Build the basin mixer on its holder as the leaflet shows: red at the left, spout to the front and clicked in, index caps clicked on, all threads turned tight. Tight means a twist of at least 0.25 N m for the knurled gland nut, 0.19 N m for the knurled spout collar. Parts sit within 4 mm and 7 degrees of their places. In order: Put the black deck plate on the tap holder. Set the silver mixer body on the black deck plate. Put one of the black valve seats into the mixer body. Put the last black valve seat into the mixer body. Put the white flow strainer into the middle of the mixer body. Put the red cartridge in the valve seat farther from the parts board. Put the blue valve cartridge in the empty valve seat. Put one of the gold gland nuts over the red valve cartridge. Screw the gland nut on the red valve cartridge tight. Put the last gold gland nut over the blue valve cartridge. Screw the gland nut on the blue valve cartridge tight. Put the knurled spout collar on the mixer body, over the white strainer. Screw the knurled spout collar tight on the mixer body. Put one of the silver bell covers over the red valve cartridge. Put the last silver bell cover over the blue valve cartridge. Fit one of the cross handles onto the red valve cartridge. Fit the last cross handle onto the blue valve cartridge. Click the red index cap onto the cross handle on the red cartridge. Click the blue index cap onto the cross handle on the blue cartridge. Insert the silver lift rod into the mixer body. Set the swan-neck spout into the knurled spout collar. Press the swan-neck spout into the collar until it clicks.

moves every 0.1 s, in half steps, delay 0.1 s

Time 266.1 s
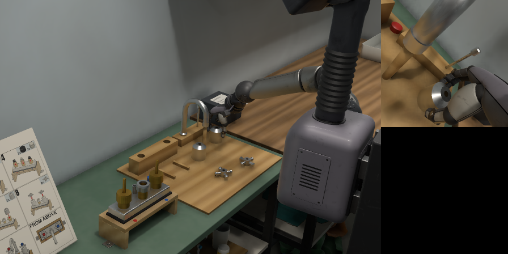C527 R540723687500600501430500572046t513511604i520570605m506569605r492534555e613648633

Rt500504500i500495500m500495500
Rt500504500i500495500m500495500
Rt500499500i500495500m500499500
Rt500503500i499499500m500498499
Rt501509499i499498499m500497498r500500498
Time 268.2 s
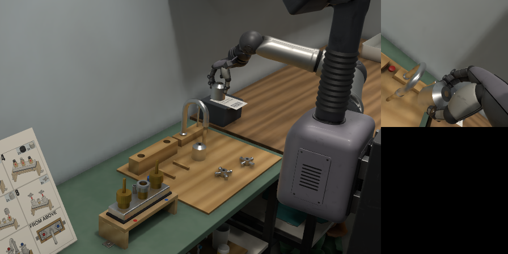C527 R537678672500600501434499575038t512514604i521565605m506565605r492535547e624644630

R446494359e466484511
R442496361500504500500
R438496363500504500500
R436496366
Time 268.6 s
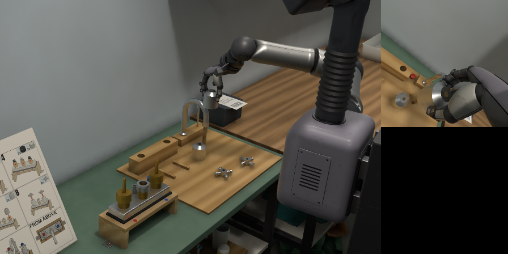C527 R530676650500600501436500577038t512514605i521565605m506565605r492536546e620642631

R433496366
R432498368498502499500
R430498367498504499500
R429498368e379452487
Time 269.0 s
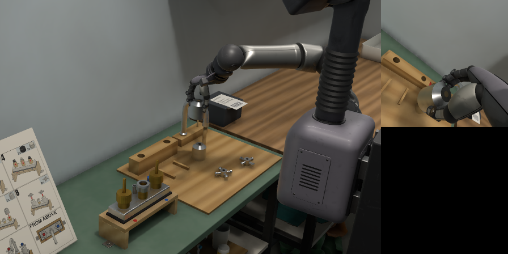C527 R519676630500600501438499578038t512514605i521565605m506565605r492536546e607635633

R429496368500504500500e374456478
R428496370e371462468
R428496370e369464456
R428498370500504500500e369468446
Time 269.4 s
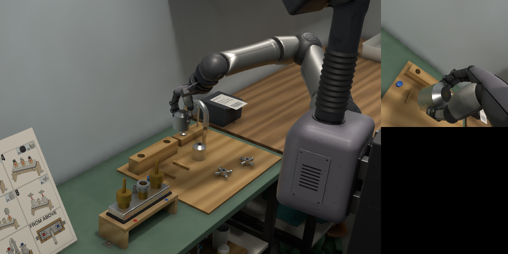C527 R508676610501600501439500580038t512514605i521565605m506565605r492536546e588628630

R427498367e371472434
R427498367499504502500e377478424
R429496368499504502500e383484416
R429496368e390488407
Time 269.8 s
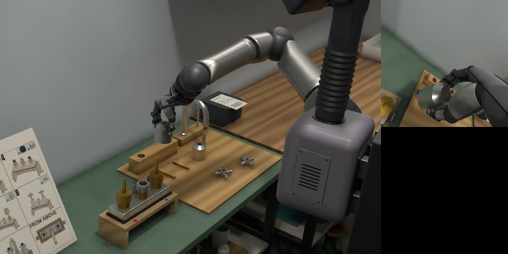C527 R497676590501600501441500581038t512514605i521565605m506565605r492536546e567623621

R429496368500504500500e395494398
R429498368t502512498i499495500m499494499e403502391
R431508375502504501500e413510391
R438520386e426518397
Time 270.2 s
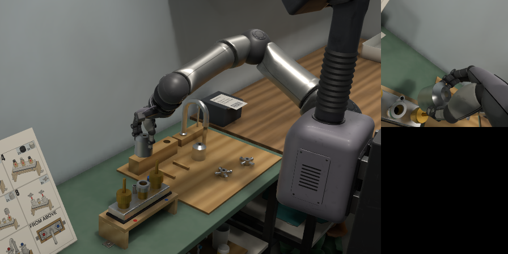C527 R485675570501600500443500582038t513514605i520565605m506565605r492536546e550621606

R455534415
R473542447
R489534476499500502500
hold
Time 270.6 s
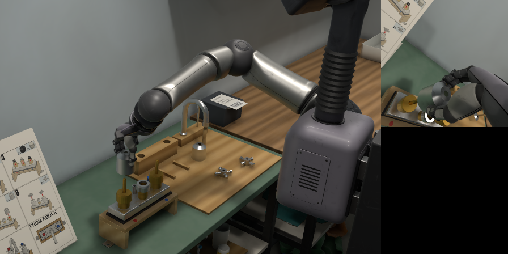C527 R477680555501600501444499583038t514514605i520565605m505565605r492536546e540624592

Rt499511498
hold
hold
hold
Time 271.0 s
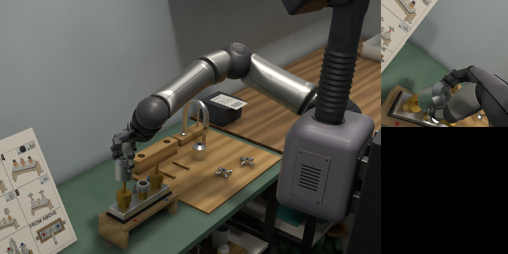C527 R477682554500600500444500583038t513514604i520565605m505565605r492536546e539626591

hold
R503498500
R504498501
hold
hold
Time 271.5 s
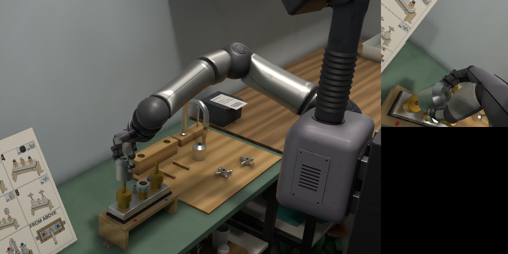C527 R477682554500600500444500583038t512514604i520565605m505565605r492536546e539625591

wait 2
R501500498
R503504497
R503520497
R503536497
R501548498e490526500
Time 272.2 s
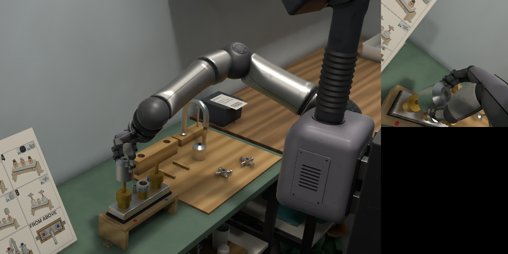C527 R477683554500600500444500583038t512514604i520565605m505565605r492536546e539626591

R500550497e490528500
R501542498e491524498
R501534498e493520497
R501528498
